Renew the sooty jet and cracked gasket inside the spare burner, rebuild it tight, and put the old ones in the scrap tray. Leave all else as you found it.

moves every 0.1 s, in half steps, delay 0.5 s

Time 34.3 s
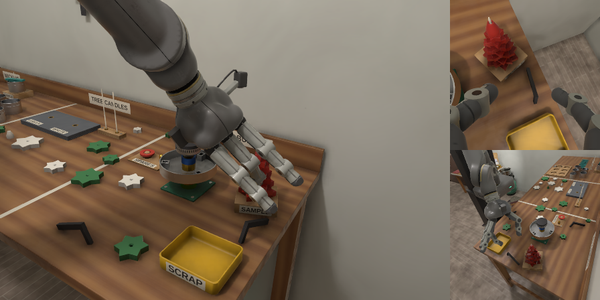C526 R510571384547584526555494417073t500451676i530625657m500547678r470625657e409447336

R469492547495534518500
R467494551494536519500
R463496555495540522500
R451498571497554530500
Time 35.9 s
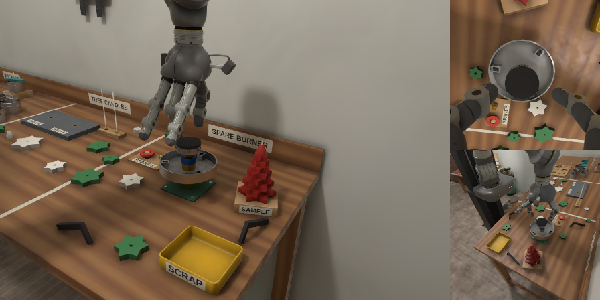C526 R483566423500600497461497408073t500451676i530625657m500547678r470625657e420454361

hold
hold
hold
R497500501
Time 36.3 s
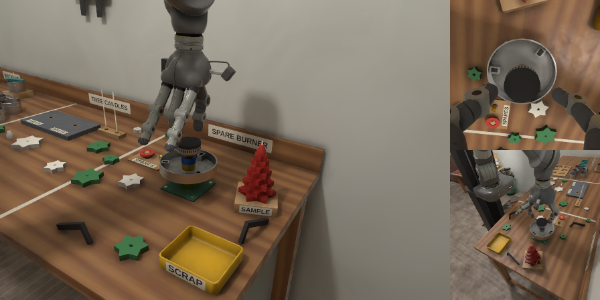C526 R482569423499600497461497408073t500451676i530625657m500547678r470625657e421455362

hold
hold
hold
hold
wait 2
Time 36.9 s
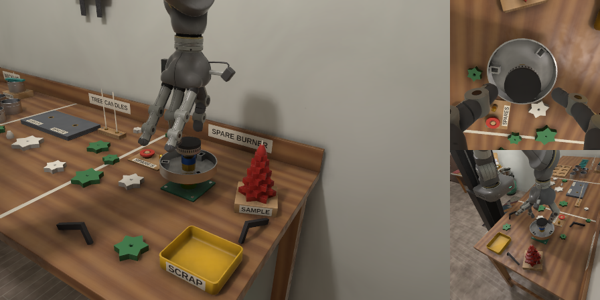C526 R482570423499600498461497408073t500451676i530625657m500547678r470625657e421455362

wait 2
R498512499
R500524500
R500532500
R500536500e521514507
R498530499e520512504
R498522499
R497512498
R497504498
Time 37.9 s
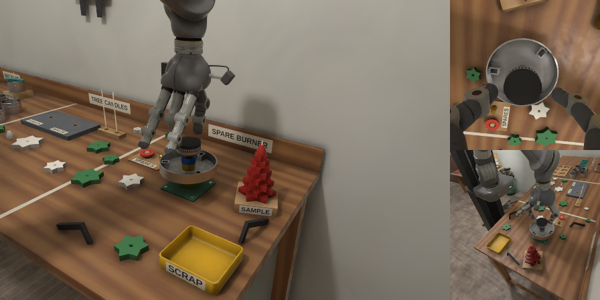C526 R482572423499600497461497408073t500451676i530625657m500547678r470625657e422456363

hold
hold
Rt500504500m500496500
Rt500505500m500495500
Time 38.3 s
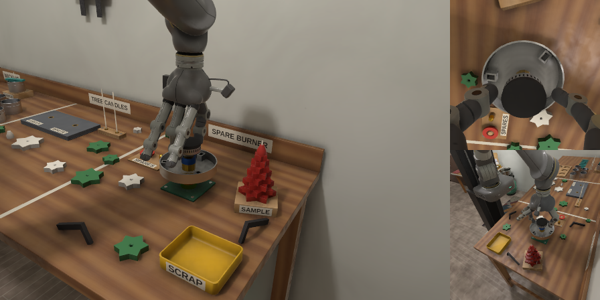C526 R483579424499600497461497408073t500451676i530625657m500547678r470625657e425457364

Rt500505500m500495500
Rt500505500m500495500
Rt500505500m500495500
Rt500505500m500495500
Rt500505500m500495500
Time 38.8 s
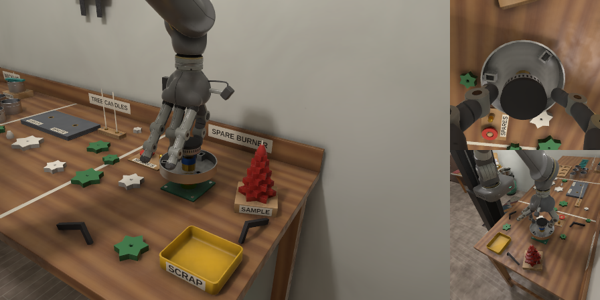C526 R482579423499600497461497408070t500452676i530625657m500546678r470625657e425457364

R498500499t500500499m500495500
Rt500499500m500495500
Rt500505499m500494499
Rt500513498i500496503m500483496r500496503
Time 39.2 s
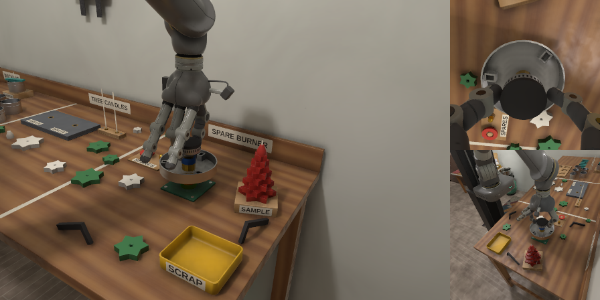C526 R483579423499600497461497408059t500457676i530625657m500540678r470625657e425457364

Rt500520496i500493506m500473492r500493506
R498498499t500520495i500493506m500471490r500493506
R498488499t500521495i500492506m500470490r500492506
R498474499i500492506r500492506
R497452494500504500500i500492506m500470490r500492506
R496438486500512500500i500492505r500492505
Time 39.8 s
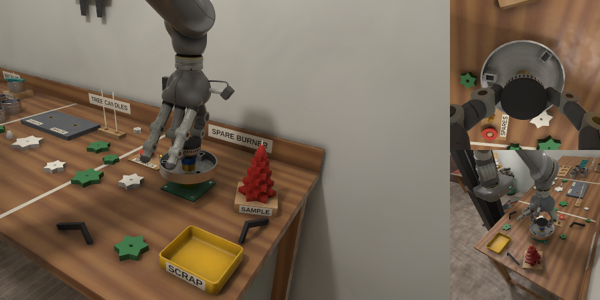C526 R483579423499600497461497408052t500460676i530623658m500536678r470623658e425458364

R491442467500530500500i500492505r500492505
R486462442500552500500
R480496416500578500500i500493504r500493504
R478526403500590500500
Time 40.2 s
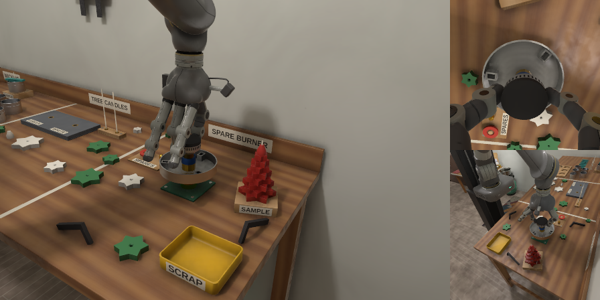C526 R483577424499600497461497408050t500461676i530614666m500535678r470614666e424457363

R482534429500564500500
R490526465499532502500e490500513
R495520481497518501500i500498501r500498501e489504533
R494520485498516499500e485504535
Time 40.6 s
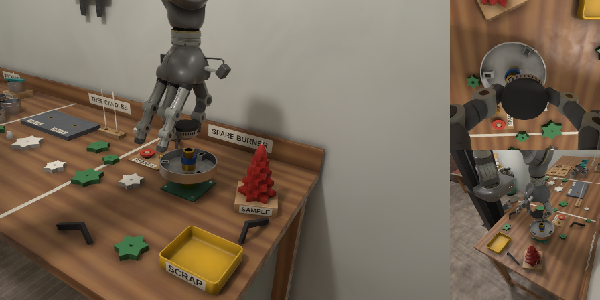C526 R481566416499600498440498420050t500461676i530605672m500535678r470605672e416452358

R495518481500516500500e486504533
R496518479500516500500e488506534
R495518481498516499500e489506533
R494520483498516499500e490508531
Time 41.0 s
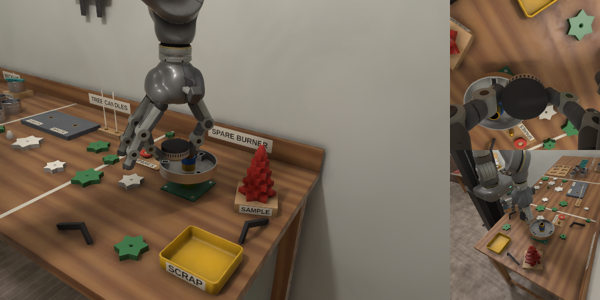C526 R478572401498600499409498458050t500461676i530600674m500535678r470600674e410449354

R495526481501516498500e495510534
R495556476500518500500e509518546
R495586476500518500500e524532564
R496588486500512500500e526538572
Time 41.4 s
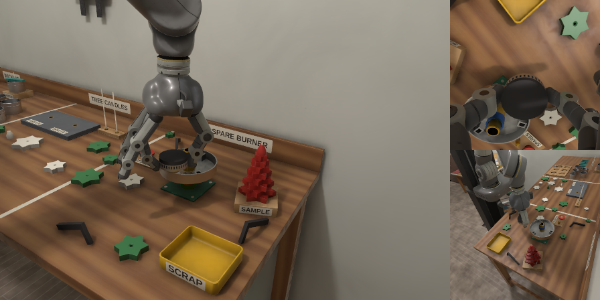C526 R477577397497600499405497470050t500461676i530599675m500535678r470599675e407450361

R497570496e520538566
R497548498e514530549
R499530497e509520530
R498512499
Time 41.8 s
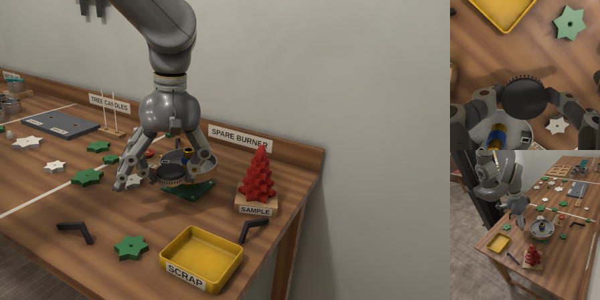C526 R476585393497600499402497483050t500461676i530598675m500535678r470598675e406452369

R497502498
hold
hold
R498504499t500510498m500484496
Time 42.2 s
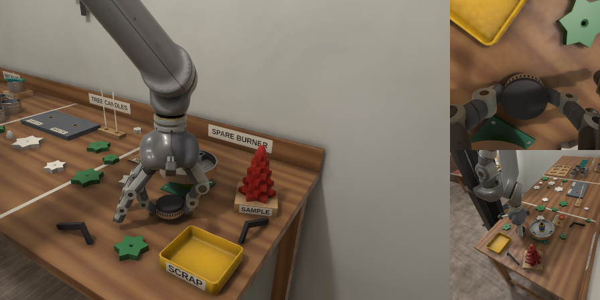C526 R476601392497600499401497488050t500461676i530598675m500535678r470598675e410460382

R498506499t500501500m500499500e499510518
R498504499t500498500m500501500e496510520
R498502499t500497500m500502500e495510518
Rt500496500m500502500e496508516
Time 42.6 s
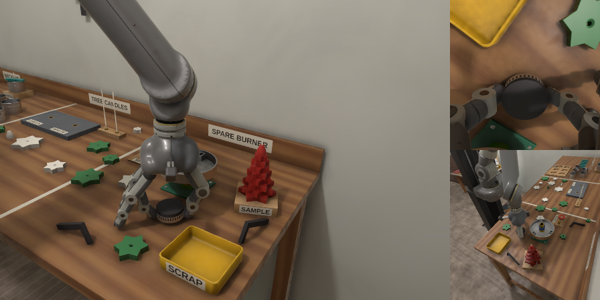C526 R476603392498600499401498488050t500461676i530598675m500535678r470598675e411461384

R498498499t500491500i500507496m500508500r500507496
R498486499t500488500i500515491m500510500r500515491e486504513
R498470499t500492500i500516490m500507500r500516490e472502517
R497446501t500496500i500515490r500515490e461490504
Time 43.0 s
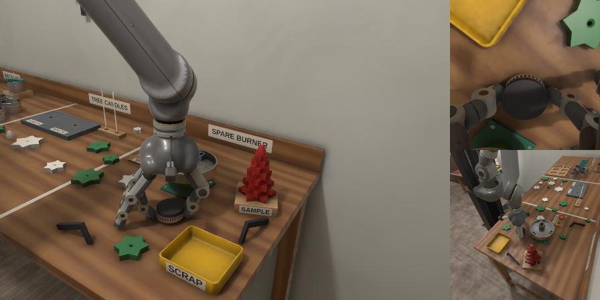C526 R476603392498600500401498488054t500460676i530598675m500538678r470598675e410461385

R499424502500502500500t500499500i500512490r500512490e454484493
R503412511500504500500i500509493r500509493e444492506
R504412530498508499500t500501500i500506495r500506495e442510530
R508426555498512499500e446534559
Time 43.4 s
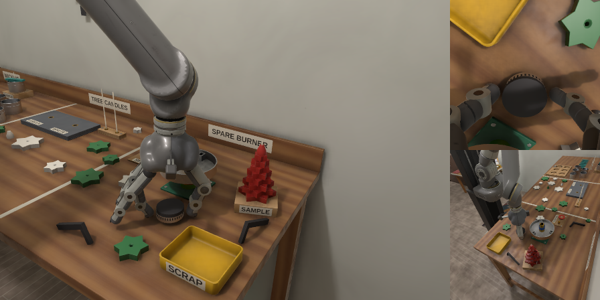C526 R476601391497600499401497488071t500452676i530608670m500546678r470608670e408462387

R513446576500518500500e459558582
R516470591501522498500e476568585
R517490597499522497500e491564570
R516500582499518497500e497564563
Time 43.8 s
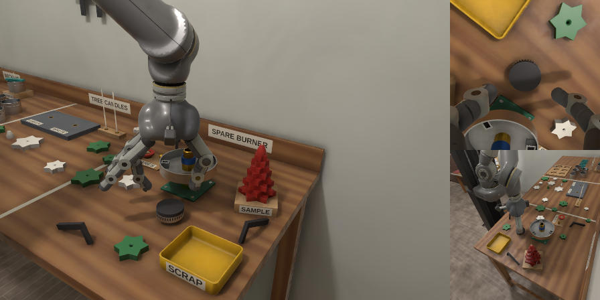C526 R476583393498600500401498490074t500450676i530623659m500547678r470623659e397459387

R513504562501514498500e497568560
R506510538503510499500e499558547
R501516519e501540530
R500512504
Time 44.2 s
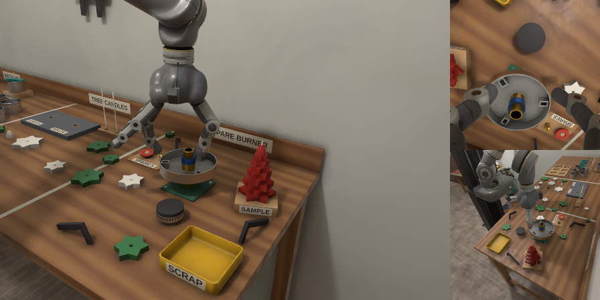C526 R479573411499600500400499504073t500450676i530625657m500547678r470625657e387469401

hold
hold
hold
R500514500t500508500m500492500e502526517
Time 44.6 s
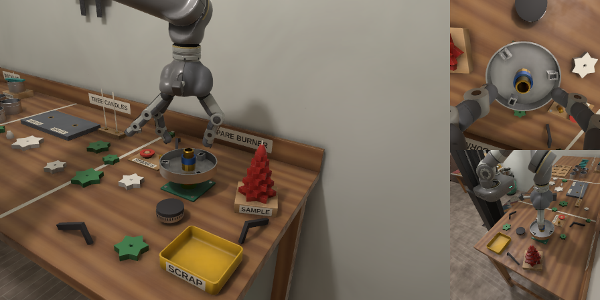C526 R482574423500600500401500514073t500450676i530625657m500547678r470625657e385483413

R503528499t500512500m500488500e501546530
R502532501t500512500m500488500
R498524499t500512500m500488500
R497512496t500502500m500496499
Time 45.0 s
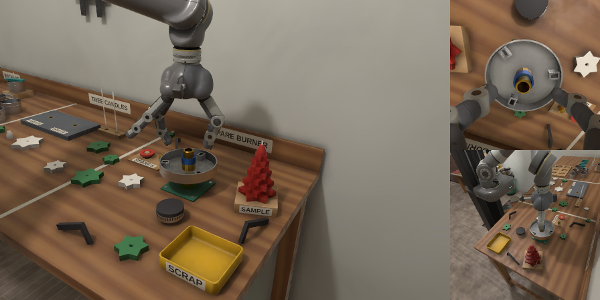C526 R482575424500600500401500514073t500450676i530625657m500547678r470625657e385485415

R499504497t500508498i500497502m500487497r500497502
Rt500502500i500500499m500499500r500500499
Rt500507499i500499501m500490498r500499501
Rt500502501i500503498m500499502r500503498
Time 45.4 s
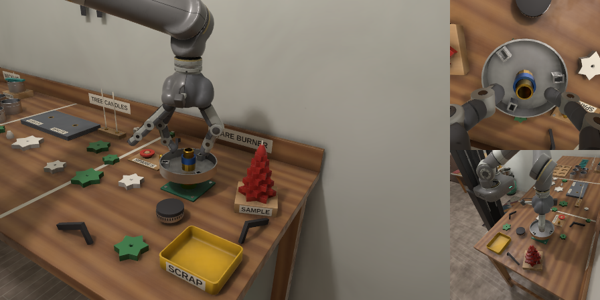C526 R482581424500600500401500514051t500461676i530625657m500536678r470625657e385491419

Rt500503501i500501499m500498501r500501499
Rt500503501m500498502
Rt500504500m500496500
Rt500505500m500495500
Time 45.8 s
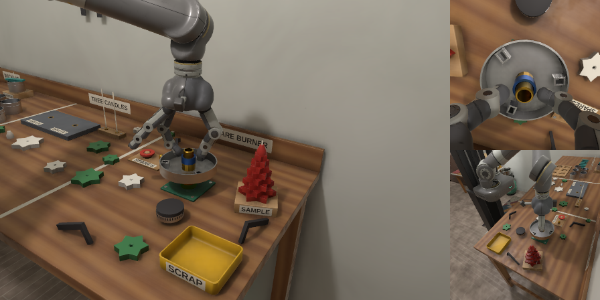C526 R482582424500600500401500514037t500467675i530623658m500527677r470623658e386491419

Rt500505500m500494500
Rt500505500m500495500
Rt500505500m500500499
Rt500507497i500504496m500488495r500504496
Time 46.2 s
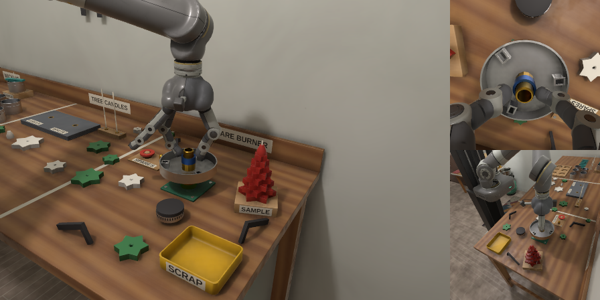C526 R483582424500600500401500514030t500471676i530621660m500524678r470621660e386491419

Rt500520491i500501499m500467484r500501499
Rt500532484i500498502m500451470r500498502
Rt500534482i500495504m500448466r500495504
Rt500534482i500494505r500494505
R499500497500492500500i500493505m500450467r500493505
